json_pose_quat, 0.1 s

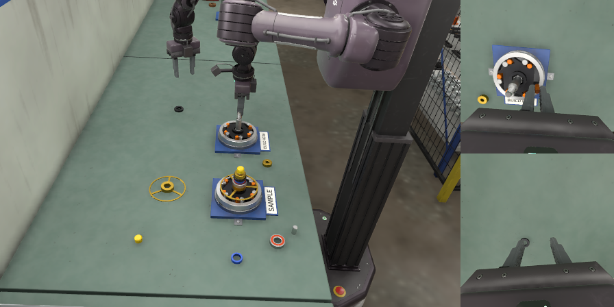R 566 -264 121, 0 0 -100, -85 -53 0, 52. L 353 -71 92, 0 0 -100, 2 -100 0, 9. Base. Camera 377 1003 762, 0 -78 -62, -100 -4 5
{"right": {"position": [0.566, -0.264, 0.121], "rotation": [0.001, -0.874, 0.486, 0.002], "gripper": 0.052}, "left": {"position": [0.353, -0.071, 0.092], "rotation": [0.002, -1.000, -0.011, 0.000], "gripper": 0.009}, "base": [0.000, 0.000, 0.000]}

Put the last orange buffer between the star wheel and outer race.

{"right": {"position": [0.567, -0.264, 0.120], "rotation": [0.000, -0.874, 0.486, 0.003]}, "left": {"position": [0.352, -0.069, 0.085], "rotation": [-0.001, -1.000, -0.015, 0.003], "gripper": 0.007}}
